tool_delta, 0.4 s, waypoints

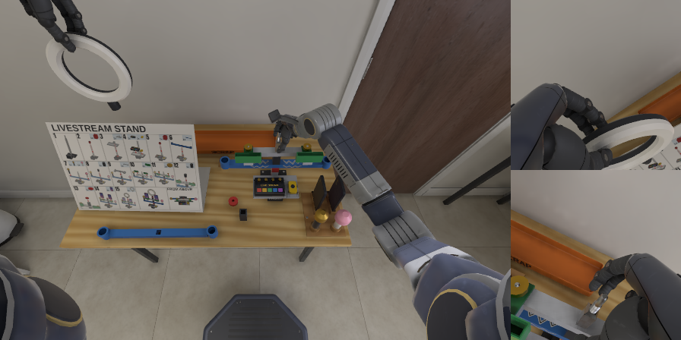R 78 565 505, -29 96 -1, -1 0 100, 54, tips 15 12 125, 24 81 125, 6 81 125, -10 41 66, -22 39 60. L -362 225 470, 0 100 0, 1 0 -100, 16, tips 16 -30 125, 26 -61 126, 5 -62 125, -10 -43 56, -22 -42 51. Base. Head 0 55. Camera 803, 0 82 57, 100 0 0

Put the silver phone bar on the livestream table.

R490500535500500500486t500507500i500492500m500491500r500500499l500500499 L500500500500500500485t504471488i496517494m500511495r500501500l501500500 B500500500
